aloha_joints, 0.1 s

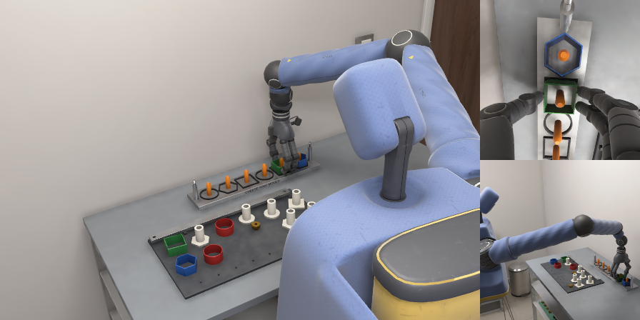R joints 110 22 -126 74 -68 25 -47, 942 -203 848, 0 1 -100, -99 -13 0, 59, tips 0 -42 177, 15 40 178, -15 40 178. Torso joints 562. Base. Camera -563 487 1822, 82 -29 -50, -36 -93 -6
[1.924, 0.389, -2.194, 1.292, -1.179, 0.444, -0.812, 0.39, 0.000, -0.042, 0.177, 0.015, 0.040, 0.178, -0.015, 0.040, 0.178, 0.562, 0.000, 0.000, 0.000]

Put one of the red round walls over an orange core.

[1.947, 0.390, -2.186, 1.297, -1.201, 0.459, -0.813, 0.43, 0.000, -0.044, 0.177, 0.015, 0.043, 0.178, -0.015, 0.042, 0.178, 0.562, 0.000, 0.000, 0.000]
